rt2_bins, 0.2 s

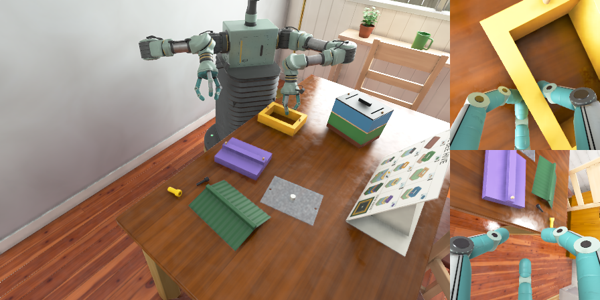R 504 -326 202, 76 -7 -64, 28 -87 41, 50, tips 0 -33 146, 28 17 146, -28 17 146. L 447 102 26, 38 -5 -92, 61 -74 29, 16, tips 0 25 146, 7 -9 141, -7 -9 141. Base. Camera 1487 -518 807, -71 19 -68, 24 97 3

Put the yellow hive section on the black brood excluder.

0 128 128 128 128 128 128 165 128 128 128 128 128 128 128 128 128 128 128 135 128 128 128 254 128 128 128 129 129 128 126 128 129 128 128 128
